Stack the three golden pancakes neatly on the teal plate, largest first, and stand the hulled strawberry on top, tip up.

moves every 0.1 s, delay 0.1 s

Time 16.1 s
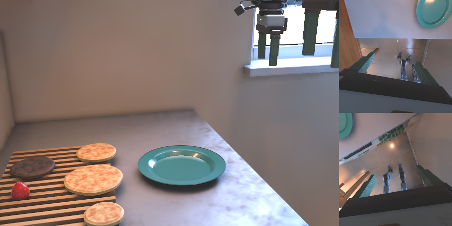C517 R570541508499600500499500600110e592497582 L563522403500600500499500600110e620479353

hold
B500501498
B501505493
B503510485
B505515478
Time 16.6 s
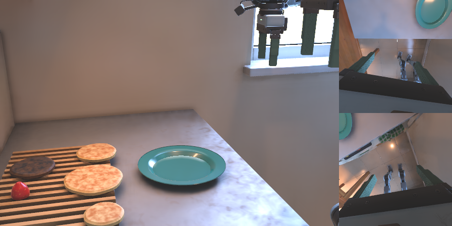C517 R570541509499600499501501600110e593497582 L562521404500600500500500600110e619479353

B506519471
B507523465
B508526459
B510530454
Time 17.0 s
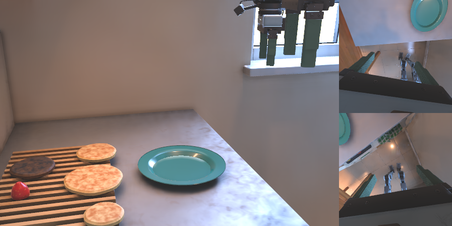C517 R570541509499600500510500599110e598497581 L552522406500600500510500600110e606479350

B511532450
B512535447
B512536444
B512537443
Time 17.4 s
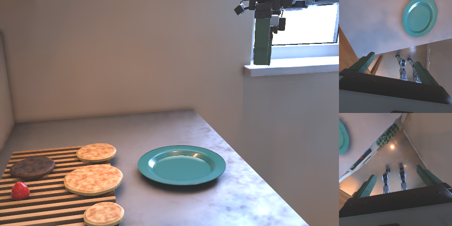C517 R569541511499600500525500597110e609497578 L536522411500600500525500597110e582479348

B512537442
B512536444
B512536445
B512535447
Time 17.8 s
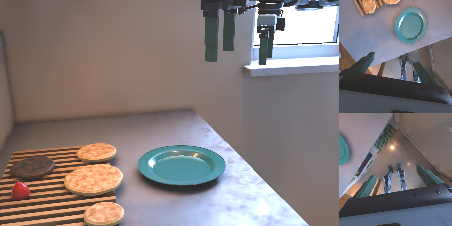C517 R570541513499600500541500591110e620497572 L520522420500600500541500591110e555479351

B511532451
B510529455
B508526460
B507522465
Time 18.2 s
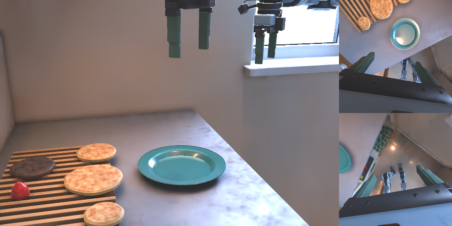C517 R570541514499600500554500584110e628497565 L507522430500600500553500585110e531479356

B506518472
B504513479
B502509486
hold
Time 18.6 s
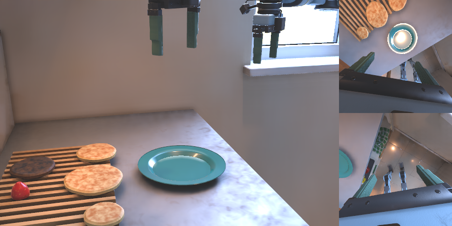C517 R570541515499600500560500580110e633497561 L501522436500600500560500580110e517479361

hold
hold
hold
hold
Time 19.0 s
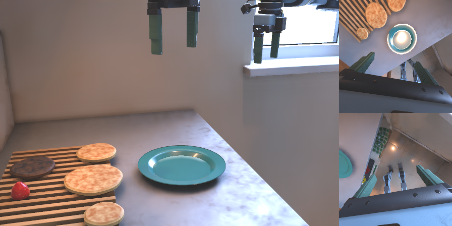C517 R571541515499600500561500580110e633497561 L501522437500600500560500580110e516479362

hold
hold
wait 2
L501501501
L502502503502499499500
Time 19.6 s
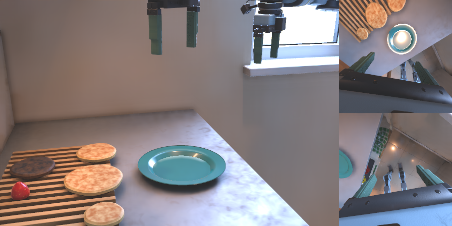C517 R571541515499600500561500580110e633497560 L501522437500600500560500580110e516479362

L504503507503497498500
L506503509505496497500
L509504512506495495500
L511505515507493494500e500501499
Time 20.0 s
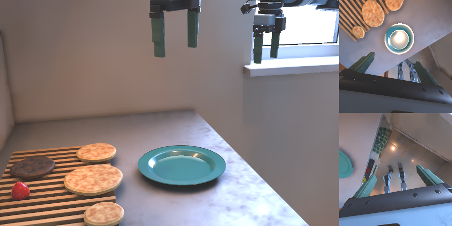C517 R571541515499600500561500580110e633497560 L503523439502600504557495582110e516480362

L512506518509492493500
L514505520510490492500
L515505522510489490500e500503499
L517503525511487488500e500502499
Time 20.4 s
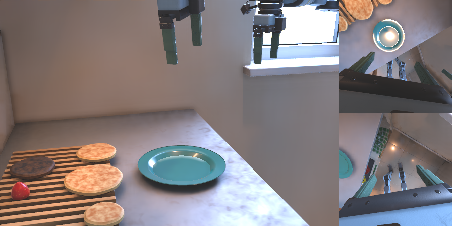C517 R571541515499600500561500580110e633497561 L508525446511598517546480586110e516481362

L518501526512485486500e500503499
L519500527512483484500e500506499
L519498529512482482500e500506499
L518495530512481480500e500506499
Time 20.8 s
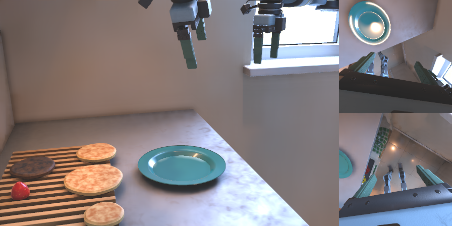C517 R571541515499600500561500580110e633497561 L516526458524590537521458589110e516483362

L517493530512479477500e500506499
L515489530512477475500e501507497
L511487529511476474500e501507497
L507485528510475471500e501507497
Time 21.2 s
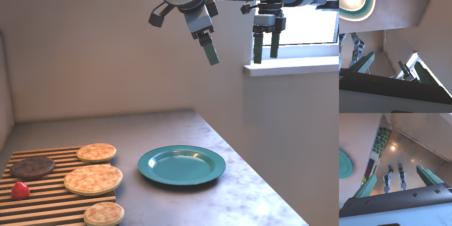C517 R571541515499600500561500580110e633497560 L523523471535572560478444580110e516485361

L502485527510474469500e500508498
L496484525510473467500e501508497
L490485522509473465500
L485485518508473464500
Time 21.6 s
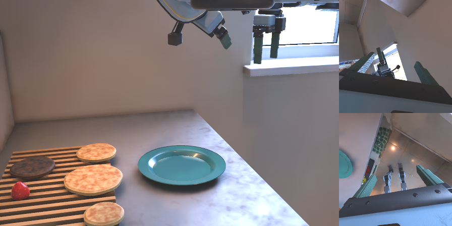C517 R571541515499600500561500580110e633498560 L524517482534545583428456554110e516488361

L480490515507472463500
L474493511507472463500
L469497506507472463500
L465503501507472463500
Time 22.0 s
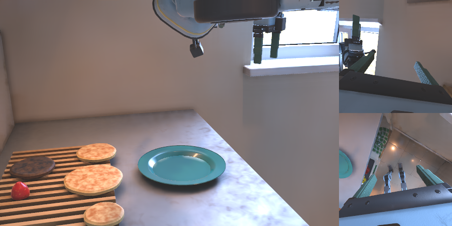C517 R571541515499600500561500580110e633497560 L516511489514521597401501515110e516491360

L463508496508471463500
L462513491508471464500
L462518486507471465500e501506498
L463524481507471466500e501503498
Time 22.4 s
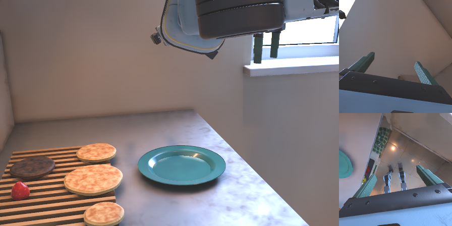C517 R571541515499600500561500580110e633497560 L500514488481511598418554478110e517495358

L466528476507470468500e501505498
L469531472507470470500e501506498
L473534468506470473500e501507498
L477533465506471476500e502507498
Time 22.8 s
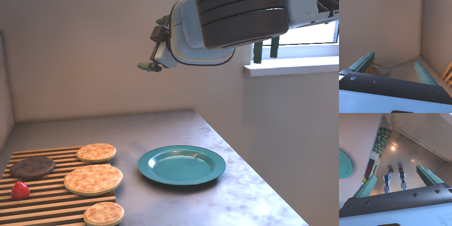C517 R571541515499600500561500580110e633497560 L485526478448519583468586460110e517497357

L482534463506471478500e501505498
L486534462505472480500e501504499
L490533461504473482500e501505499
L494530461503474485500e501504499
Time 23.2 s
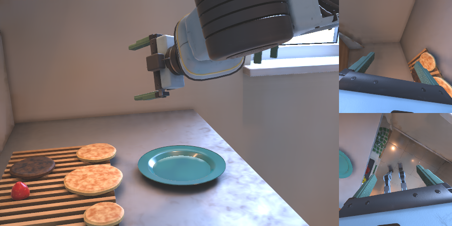C517 R571541515499600500561500580110e633497561 L477541462426534558515592465110e518500356

L498530461502476487500e501504499
L500524464501478489500e501503499
L502522466501479491500e501504499
L504519468500481492500e501504500
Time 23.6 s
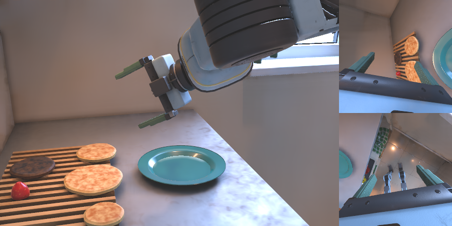C517 R571541515499600500561500580110e633497561 L476553446418548532543588480110e519501355

L505516471500483494500e501503500
L505514474500485495500e501502500
L505511479499488496500
L505508483499490497500
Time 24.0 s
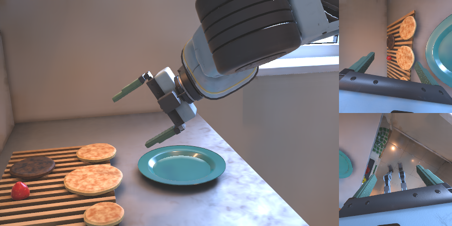C517 R571541515499600500561500580110e633497560 L478561432418556509556583495110e519503355

L504506487499492498500
L503504491500494499500
L501502495500497499500
L501501498
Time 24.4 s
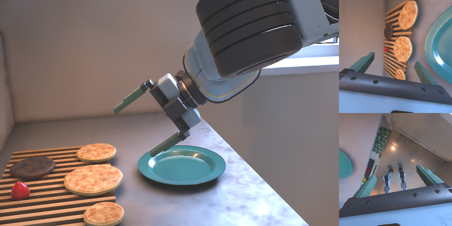C517 R571541515499600500561500580110e633497560 L479563427419559500559581500110e520504355

L500500499
hold
hold
L499502500500500500492
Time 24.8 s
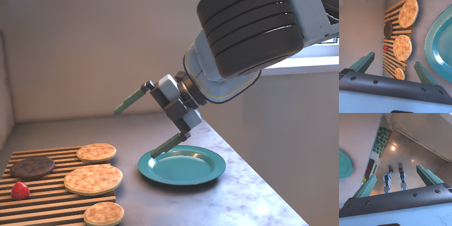C517 R571541515499600500561500580110e633497560 L480563426419559500559581500110e520504354

L497505500500500500474
L496508500
L495511499500500500468
L495513499
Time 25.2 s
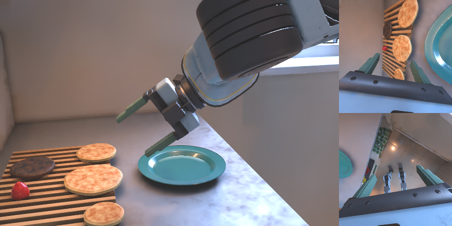C517 R571541515499600500561500580110e633497560 L478565426419559500559581500077e520504355

L495513499500500500475
L494513500
L494515500500500500483
L494521499e498506507
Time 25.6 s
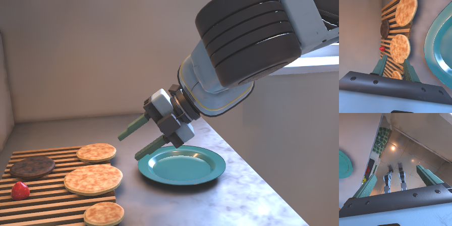C517 R571541515499600500561500580110e633497560 L476571426419559500559581500038e520506356

L494526499e498508509
L495530500e499512510
L495529500e501513510
L492525500e501510509
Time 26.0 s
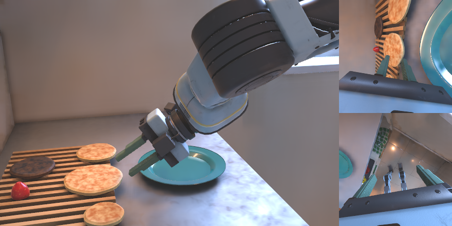C517 R571541515499600500561500580110e633497561 L473583426419559500559581500033e519510359

L487516500e500506507
L486509500
L488503499
L492499500
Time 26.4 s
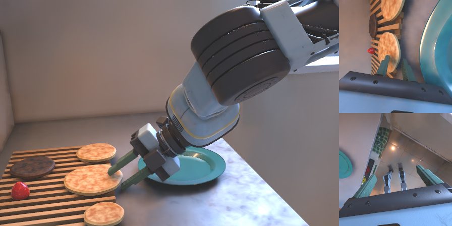C517 R571541515499600500561500580110e633497560 L468589426419559500559581500033e519513363

hold
hold
L500499500500500500474
hold
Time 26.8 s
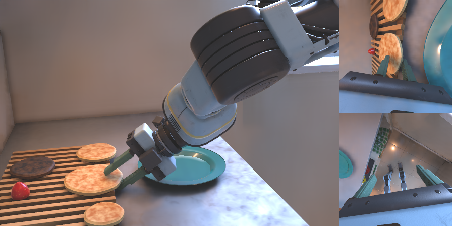C517 R571541515499600500561500580110e633497560 L467589426419559500559581500028e519513363

L500500500
hold
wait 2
L500501500500500500497
hold
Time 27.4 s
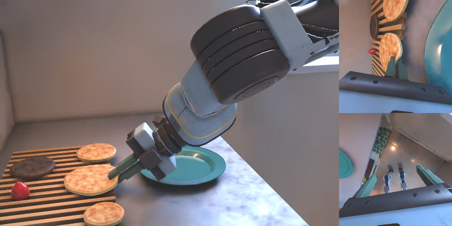C517 R571541515499600500561500580110e633497560 L467589426419559500559581500006e519513363

hold
L500500500500500500504
hold
hold
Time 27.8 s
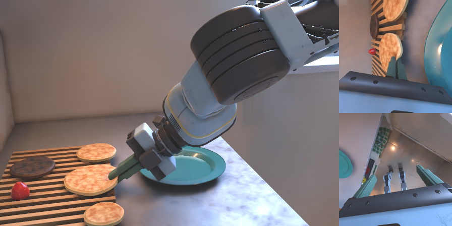C517 R571541515499600500561500580110e633497560 L467589426419559500559581500005e519513363

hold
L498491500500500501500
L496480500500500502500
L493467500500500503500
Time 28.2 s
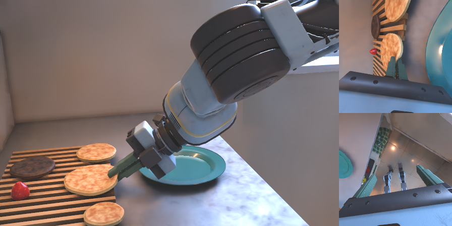C517 R571541515499600500561500580110e633497560 L466586426418558500558582500005e519513362

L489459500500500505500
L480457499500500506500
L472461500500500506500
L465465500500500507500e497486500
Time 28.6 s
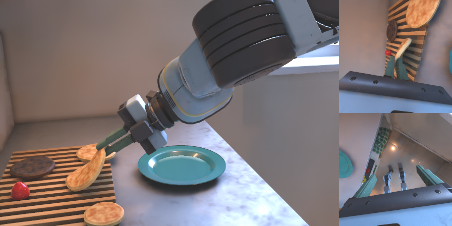C517 R571541515499600500561500580110e633497560 L460570425414552500552586500009e519507358

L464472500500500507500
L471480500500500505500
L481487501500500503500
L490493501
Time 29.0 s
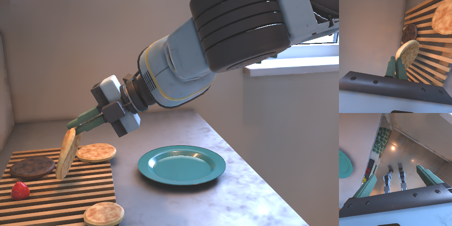C517 R571541515499600500561500580110e633497560 L447559425411545500545589500005e518503359

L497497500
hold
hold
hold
